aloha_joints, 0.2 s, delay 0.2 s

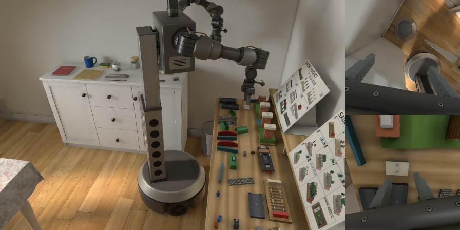R joints 76 10 -106 78 -69 -9 -14, 520 -101 868, 0 0 -100, -13 -99 0, 46. L joints -55 131 32 106 -55 13 140, 482 440 1059, 0 0 -100, 0 -100 0, 110. Torso joints 854. Base. Camera -238 -1440 1716, 15 83 -54, 98 -20 -3
[-0.968, 2.284, 0.559, 1.853, -0.964, 0.228, 2.439, 1.00, 1.331, 0.180, -1.858, 1.359, -1.202, -0.163, -0.253, 0.42, 0.854, 0.000, 0.000, 0.000]

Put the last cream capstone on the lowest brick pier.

[-0.967, 2.284, 0.559, 1.853, -0.964, 0.228, 2.439, 1.00, 1.305, 0.154, -1.816, 1.283, -1.226, -0.172, -0.074, 0.61, 0.854, 0.000, 0.000, 0.000]
